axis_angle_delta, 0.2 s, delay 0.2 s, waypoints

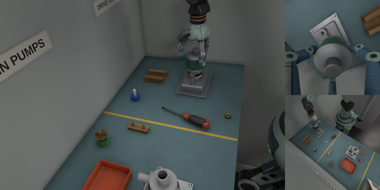R 377 -183 1020, 0 0 -100, 49 -87 0, 79, tips 0 -47 146, 43 24 147, -40 23 146. Base. Camera 241 622 1473, 36 -70 -62, -92 -37 -11

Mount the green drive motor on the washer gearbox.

position: 0.0 0.0 0.9; rotation: -0.53 0.84 0.11 0.1; gripper: 10.9; thumb: 0.0 -1.5 0.0; index: 1.1 0.7 0.0; middle: -1.5 0.9 0.0
base: 0.0 0.0 0.0
